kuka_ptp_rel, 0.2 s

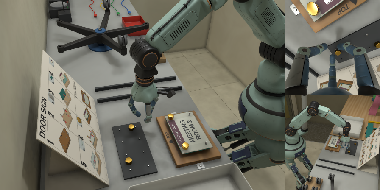R joints -33 30 87 -7 55 -19, 440 296 73, -2 0 -100, 56 83 -1, 30, tips 0 -23 147, 20 11 146, -20 11 146. Torso joints 189. Base. Camera 330 965 724, 14 -76 -64, -98 -18 1

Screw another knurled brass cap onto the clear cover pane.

PTP_REL {A1 0.49, A2 3.79, A3 -5.99, A4 0.08, A5 2.11, A6 -21.36}
GRIP(30.3)
